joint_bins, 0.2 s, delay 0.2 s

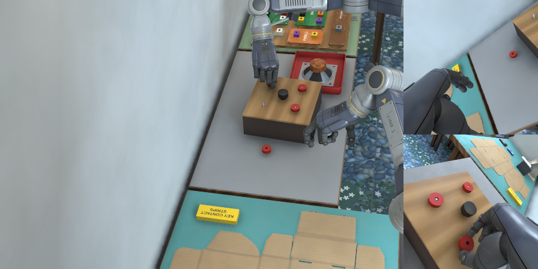R joints 26 83 -77 40 112 -94 -91, 587 -168 100, 1 0 -100, -27 96 -1, 13, tips 15 27 125, 15 66 125, 6 43 74, -10 41 65, -21 39 59. L joints 57 82 -65 130 64 -99 62, 402 185 191, 0 0 -100, -100 0 0, 84, tips 15 3 125, 24 -96 125, 7 -96 125, -10 -40 66, -21 -39 59. Torso joints 511. Base. Camera 424 1342 1288, 19 -71 -67, -98 -17 -10

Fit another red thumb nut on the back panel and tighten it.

150 128 117 173 96 172 221 0 128 128 128 128 127 127 128 128 126 128 128 126 129 128 127 128 128 128 128 128 128 128 223 128 128 128 128 128 128 128 128 128 128 128 128 128 128 128 128 128 128 128
